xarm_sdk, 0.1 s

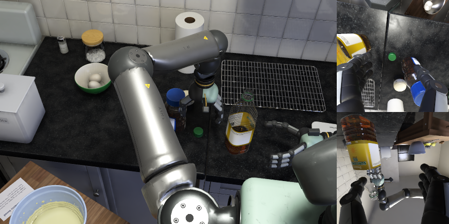R 503 11 151, -6 99 -12, -100 -6 0, 122, tips 0 -71 145, 23 69 147, 0 69 147, -23 69 147. L 594 238 144, -1 0 -100, -8 100 1, 96, tips 0 58 145, 23 -56 147, 0 -55 147, -23 -55 147. Camera -228 234 1087, 65 9 -75, 14 -99 0
right.set_servo_cartesian([503.3, 10.9, 150.7, 179.2, 83.4, -87.1])
right.set_gripper_position(819)
right.move_thumb(0.0, -70.6, 144.6)
right.move_index(23.0, 69.2, 146.7)
right.move_middle(0.0, 68.7, 146.8)
right.move_ring(-23.0, 69.0, 146.9)
left.set_servo_cartesian([594.0, 237.7, 144.0, 179.7, -0.3, -175.5])
left.set_gripper_position(645)
left.move_thumb(0.0, 58.1, 144.8)
left.move_index(23.0, -55.9, 146.6)
left.move_middle(0.0, -55.4, 146.7)
left.move_ring(-23.0, -55.4, 146.7)

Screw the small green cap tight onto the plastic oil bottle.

right.set_servo_cartesian([509.3, 10.6, 150.7, 178.9, 83.4, -86.7])
right.set_gripper_position(822)
right.move_thumb(0.0, -70.4, 144.7)
right.move_index(23.0, 69.3, 146.8)
right.move_middle(0.0, 69.6, 146.8)
right.move_ring(-23.0, 69.1, 146.9)
left.set_servo_cartesian([595.9, 237.4, 141.0, 179.7, -0.3, -173.5])
left.move_thumb(0.0, 57.6, 144.9)
left.move_index(23.0, -56.1, 146.5)
left.move_middle(0.0, -55.0, 146.5)
left.move_ring(-23.0, -55.0, 147.0)
